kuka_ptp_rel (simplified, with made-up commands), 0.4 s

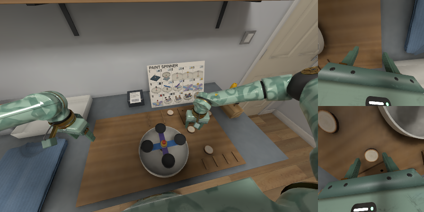R joints 96 49 -127 104 -116 64 -121, 419 -282 58, -1 1 -100, 34 94 0, 64. L joints 89 59 -97 117 111 -97 68, 408 264 168, 0 0 -100, 35 94 0, 70. Torso joints 388. Base. Head -12 47. Camera 127 -16 604, 67 -14 -73, -20 -98 0

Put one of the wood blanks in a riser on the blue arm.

R: PTP_REL {A1 -2.59, A2 -1.36, A3 0.30, A4 -2.61, A5 -0.12, A6 -1.86, A7 0.26}
